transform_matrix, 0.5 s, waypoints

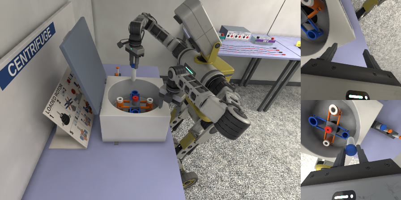R 370 -176 1068, 0 0 -100, 37 -93 0, 34. L 289 160 1002, 0 0 -100, -57 82 0, 80. Base. Camera 644 703 1585, -32 -70 -64, -94 34 10
right matrix: 0.930 0.366 -0.001 0.370 0.366 -0.930 -0.004 -0.176 -0.003 0.003 -1.000 1.068; gripper: 0.034
left matrix: -0.821 -0.571 0.000 0.289 -0.571 0.821 0.002 0.160 -0.001 0.002 -1.000 1.002; gripper: 0.080
base: 0.000 0.000 0.000

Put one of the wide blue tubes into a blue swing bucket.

right matrix: 0.931 0.366 -0.001 0.366 0.366 -0.931 0.001 -0.144 -0.001 -0.001 -1.000 1.009; gripper: 0.030
